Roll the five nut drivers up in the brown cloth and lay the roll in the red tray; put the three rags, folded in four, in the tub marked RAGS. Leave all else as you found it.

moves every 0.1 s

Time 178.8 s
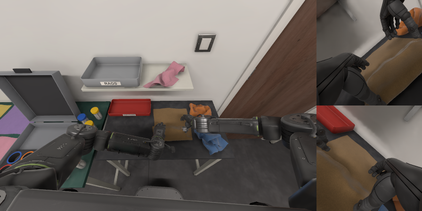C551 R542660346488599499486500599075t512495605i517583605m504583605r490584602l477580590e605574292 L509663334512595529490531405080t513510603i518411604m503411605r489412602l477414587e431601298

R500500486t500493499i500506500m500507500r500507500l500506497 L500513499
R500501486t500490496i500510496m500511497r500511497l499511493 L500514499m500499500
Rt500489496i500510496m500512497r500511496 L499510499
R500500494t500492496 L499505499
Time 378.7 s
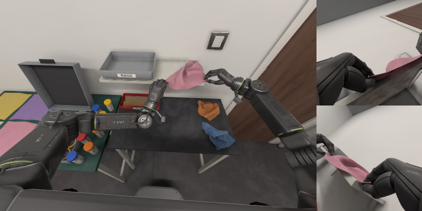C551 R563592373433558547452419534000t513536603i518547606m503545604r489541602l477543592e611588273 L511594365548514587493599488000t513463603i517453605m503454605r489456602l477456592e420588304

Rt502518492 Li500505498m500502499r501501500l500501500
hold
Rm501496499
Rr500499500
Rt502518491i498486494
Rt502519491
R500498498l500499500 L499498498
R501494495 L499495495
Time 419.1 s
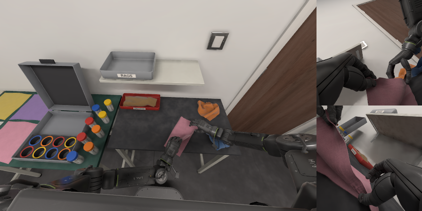C551 R559669347454581536437442551035t513515604i518563605m504563605r489564602l477565592e606586283 L532656321547547575475588460000t512466605i518458606m503461606r490462601l477460592e439622267

R504499508
hold
hold
hold
hold
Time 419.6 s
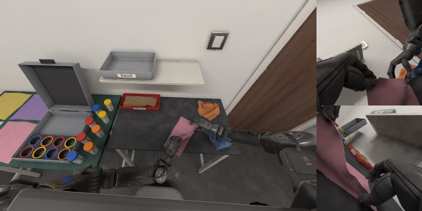C551 R560669350453581535436441549035t513515604i518563605m504563605r489564602l477565592e604587284 L532655321547547575475588460000t512466605i518458606m503461606r490462601l477460592e439622268

L499499500
hold
hold
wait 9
R500499503500499500500
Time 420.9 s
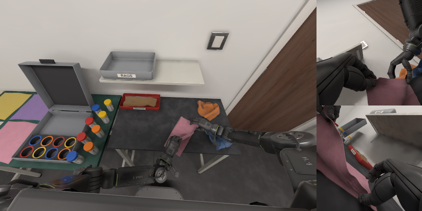C551 R560669350453581536436441549035t513515604i518563605m504563605r489564602l477565592e604587284 L532655321547547575475588460000t512466605i518458606m503461606r490462601l477460592e439622268

R501498507500497500500
R501498510500496500500
R501498510500496499500t500502500i500498500m500497500r500498500l500497500
R501499506t500503500i500499500m500499500r500493500l500494500
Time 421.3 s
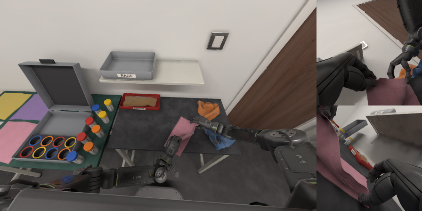C551 R561669353451581533434441546034t513516604i518562605m504562605r489564602l477564592e601588287 L532655321547547575475588460000t512466605i518458606m503461606r490462601l477460592e439622268

R502500501t500509498i500496499m500498499
R502501498t500504500i500496500m500496500r500497500
R503502497t500503500m500495500r500496500l500495500
R502502497t500501501i500497501r500496500
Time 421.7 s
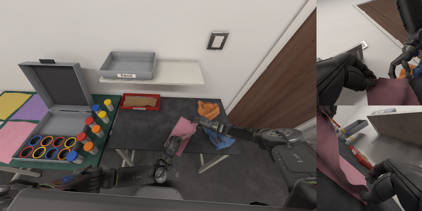C551 R562670353451581533433441546024t513521604i518558605m504558605r489558602l477559592e600588287 L532655321547547575475588460000t512466605i518458606m503461606r490462601l477460592e439622268

R502502497t500505500i500494500m500495500l500495500
R502502497t500503500i500495500m500495500r500496500l500495500
R502502497t500504500i500494500m500495500r500496500l500495500
R502502497t500503500i500495500m500495500r500496500l500495500
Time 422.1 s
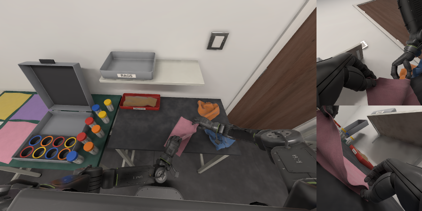C551 R563671352451581533433441546015t513525604i518552605m504552605r489552602l477552592e600589287 L532655321547547575475588460000t512466605i518458606m503461606r490462601l477460592e439622268

R502502497t500503500i500495500m500495500r500496500l500495500
Rt500504500i500494500m500495500r500496500l500495500
R500500498t500503500i500495500m500495500r500496500l500495500
Rt500503501i500494500m500495500r500496500l500495500
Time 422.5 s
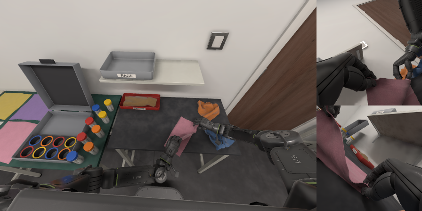C551 R564671352451581533433441546004t513529604i518546606m504547605r489548602l477546592e599590287 L532655321547547575475588460000t512466605i518458606m503461606r490462601l477460592e439622268

Rt500504500i500494499m500495500r500495500l500495500
Rt500504500i500494499m500495500r500495500l500495500
Rt500506500m500495500r500495500
Ri500495499m500496500r500495500
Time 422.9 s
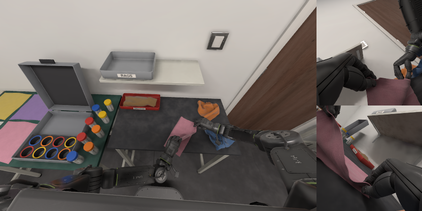C551 R564672352451581533433441546000t513531605i518542605m504541606r489542602l477540592e599590286 L532655321547547575475588460000t512466605i518458606m503461606r490462601l477460592e439622268

Rt500507500
Rt501513496i499492497m500496498
Rt502521491i498488495m500493496
Rt503528487i497484493m501491495
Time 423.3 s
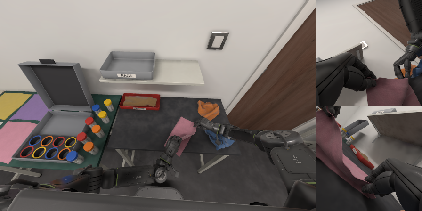C551 R564672352452581533433441546000t512534606i520541605m503540606r489538602l477540592e599590287 L532655321547547575475588460000t512466605i518458606m503461606r490462601l477460592e439622268

Rt503528488
Ri495488494
Ri497486494
hold
hold
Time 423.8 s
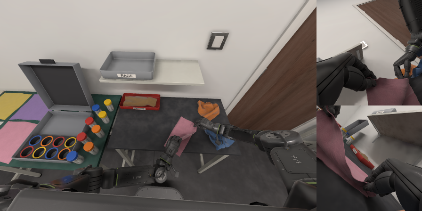C551 R564672352452581533433441546000t512537605i518542605m503540606r489538602l477540592e599590287 L532655321547547575475588460000t512466605i518458606m503461606r490462601l477460592e439622268

hold
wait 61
R497491500 L496498498
R494483502 L494497497
R492478503 L491496496
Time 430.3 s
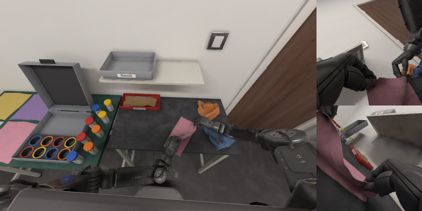C551 R563668352452581533433441546000t512537605i518542605m503540606r489538602l477540592e601588286 L531654321547547575475588460000t512466605i518458606m503461606r490462601l477460592e437622267

R491478504e510482504 L490496496
R490479504e508483505 L490495497
R489479506 L489495498
R488481506 L488496499
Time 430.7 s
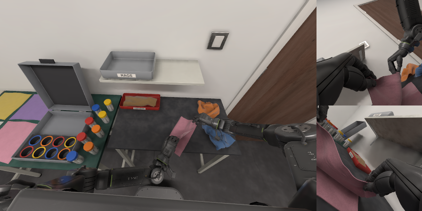C551 R560661355452581533433441546000t512537605i518542605m503540606r489538602l477540592e605581288 L527653320547547575475588460000t512466605i518458606m503461606r490462601l477460592e434622267

R487482507499499498500 L488496499
R485483508498499497500 L487496499
R483483509498499497500 L487495499
R481484511498500497500 L485495500
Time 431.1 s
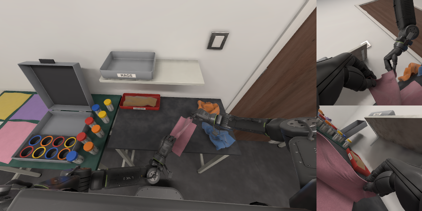C551 R554655358454583531431445546000t512537605i518542605m503540606r489538602l477540592e606576290 L523651320547547575475588460000t512466605i518458606m503461606r490462601l477460592e429620267

R479485512498500497500 L485495500
R478486512498500496500 L483496501
R479488512498500496500 L484496501
R486491508 L489497500
